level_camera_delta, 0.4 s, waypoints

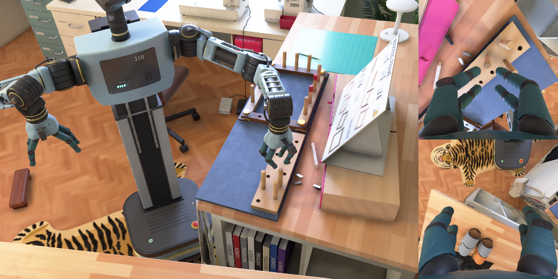R -533 831 872, 0 100 0, 94 0 34, 112, tips 19 -66 131, 19 66 131, -19 66 131, -19 -66 131. L 135 988 933, 0 100 0, -93 0 -38, 24, tips 18 20 131, 19 -20 131, -19 -20 131, -19 20 131. Base. Camera 2049, -6 69 73, 100 9 0

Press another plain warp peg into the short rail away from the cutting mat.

R500500500500500500500t500500500i500500500m500500500r500500500 L502511501500500500501t500500500i500500500m500500500r500500500 B500500500
